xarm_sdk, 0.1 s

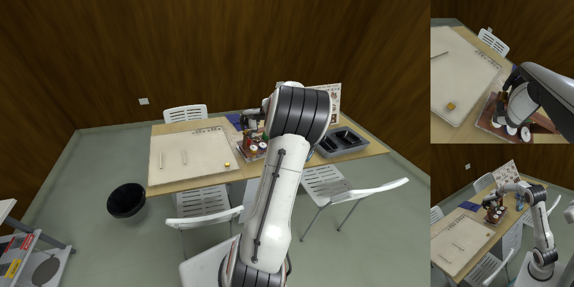R 612 -330 179, 0 9 -100, 100 -5 0, 20, tips 24 38 155, 24 96 157, 9 61 103, -14 58 87, -31 55 81. Base. Head -24 43. Camera 17 121 794, 66 -29 -69, -40 -91 0
arm.set_servo_cartesian([611.8, -330.2, 179.3, -179.8, -5.3, 87.1])
arm.set_gripper_position(123)
arm.move_thumb(24.0, 37.5, 154.6)
arm.move_index(23.8, 96.0, 156.7)
arm.move_middle(9.1, 61.2, 102.7)
arm.move_ring(-14.4, 57.8, 87.4)
arm.move_little(-30.7, 55.3, 80.7)
base.move(0.0, 0.0, 0.0)
head.move(-23.9, 43.5)

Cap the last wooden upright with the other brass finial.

arm.set_servo_cartesian([611.9, -330.0, 199.0, -179.7, -5.3, 85.8])
arm.set_gripper_position(120)
arm.move_thumb(23.8, 37.2, 154.5)
arm.move_index(23.8, 95.4, 156.8)
arm.move_middle(9.1, 61.8, 104.5)
arm.move_ring(-14.4, 57.8, 89.7)
arm.move_little(-30.5, 56.1, 83.6)
base.move(-0.1, 0.1, 0.0)
head.move(-24.0, 43.5)
